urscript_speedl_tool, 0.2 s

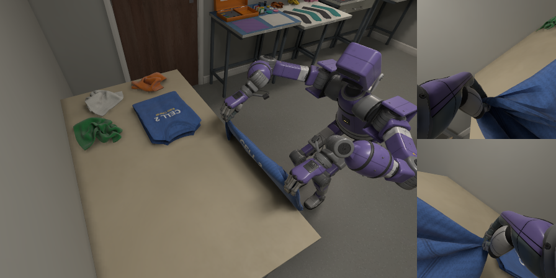R 110 758 846, -23 96 -13, -84 -26 -47, 0, tips 15 46 121, 19 58 125, 5 59 126, -13 53 122. L 313 758 475, -23 96 -13, 84 26 47, 0, tips 14 -46 121, 16 -60 126, 3 -57 124, -13 -53 122. Base. Camera 1697, 1 73 69, 100 -2 0

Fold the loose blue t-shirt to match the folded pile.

speedl(in_tool([0.000, 0.000, 0.000, 0.00, 0.00, 0.00]), a=5) # right
rq_move(255) # right
set_thumb([0.000, 0.000, 0.000]) # right
set_index([0.000, 0.000, 0.000]) # right
set_middle([0.000, 0.000, 0.000]) # right
set_ring([0.000, 0.000, 0.000]) # right
speedl(in_tool([0.000, 0.000, 0.000, 0.00, 0.00, 0.00]), a=5) # left
rq_move(255) # left
set_thumb([0.000, 0.000, 0.000]) # left
set_index([0.000, 0.000, 0.000]) # left
set_middle([0.000, 0.000, 0.000]) # left
set_ring([0.000, 0.000, 0.000]) # left
set_base([0.069, 0.000, 0.00])
